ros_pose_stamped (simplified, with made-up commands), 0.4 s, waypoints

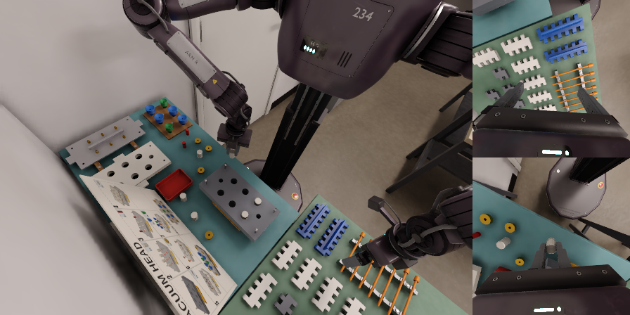R 268 -151 79, 0 0 -100, -34 94 0, 20. L 401 329 182, 0 0 -100, -82 58 0, 110. Base. Camera 690 57 740, -51 -23 -83, -53 84 9
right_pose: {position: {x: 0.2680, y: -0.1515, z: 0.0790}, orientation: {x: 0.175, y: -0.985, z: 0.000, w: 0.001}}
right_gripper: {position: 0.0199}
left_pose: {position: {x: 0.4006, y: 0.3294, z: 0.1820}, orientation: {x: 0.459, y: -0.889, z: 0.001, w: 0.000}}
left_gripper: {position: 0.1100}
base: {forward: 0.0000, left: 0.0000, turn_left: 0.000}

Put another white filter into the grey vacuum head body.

right_pose: {position: {x: 0.3190, y: -0.0808, z: 0.1082}, orientation: {x: 0.175, y: -0.985, z: 0.000, w: 0.002}}
right_gripper: {position: 0.0004}
left_pose: {position: {x: 0.4014, y: 0.3311, z: 0.1814}, orientation: {x: 0.459, y: -0.889, z: 0.001, w: 0.000}}
